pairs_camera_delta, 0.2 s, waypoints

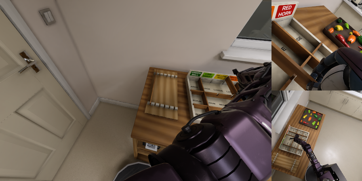R 624 30 628, 1 57 82, 99 8 -7, 1, tips 14 33 104, 18 47 103, 4 46 105, -10 49 102, -23 53 92. Base. Head -34 49. Camera 583, 0 -66 -75

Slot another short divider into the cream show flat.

position x=+0 y=+0 z=+1 grip=-1 thumb thumb_x=+1 thumb_y=+13 thumb_z=-5 index index_x=-1 index_y=-8 index_z=-3 middle middle_x=+0 middle_y=-5 middle_z=-3 ring ring_x=+0 ring_y=+0 ring_z=+0 little little_x=+0 little_y=+0 little_z=+0 | base forward=+0 left=+0 turn_left=+0.0
